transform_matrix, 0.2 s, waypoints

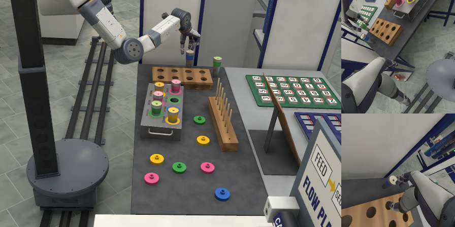R 617 -87 146, 0 0 -100, 81 58 0, 56, tips 15 11 125, 24 82 125, 7 82 125, -10 41 66, -22 40 59. L 267 83 130, -23 18 -96, -78 55 29, 96, tips 15 12 123, 21 -106 124, 4 -106 125, -13 -107 122, -28 -104 102. Base. Camera -42 -1690 953, 29 77 -57, 95 -30 7
right matrix: -0.580 0.815 -0.002 0.617 0.815 0.580 0.002 -0.087 0.003 -0.001 -1.000 0.146; gripper: 0.056; thumb: 0.015 0.011 0.125; index: 0.024 0.082 0.125; middle: 0.007 0.082 0.125; ring: -0.010 0.041 0.066; little: -0.022 0.040 0.059
left matrix: -0.575 -0.784 -0.233 0.267 -0.818 0.547 0.179 0.083 -0.013 0.293 -0.956 0.130; gripper: 0.096; thumb: 0.015 0.012 0.123; index: 0.021 -0.106 0.124; middle: 0.004 -0.106 0.125; ring: -0.013 -0.107 0.122; little: -0.028 -0.104 0.102
base: 0.000 0.000 0.000

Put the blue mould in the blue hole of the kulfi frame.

right matrix: -0.580 0.815 -0.002 0.648 0.815 0.580 0.002 -0.050 0.003 -0.001 -1.000 0.144; little: -0.021 0.040 0.059
left matrix: -0.575 -0.784 -0.233 0.267 -0.818 0.547 0.178 0.083 -0.012 0.293 -0.956 0.130
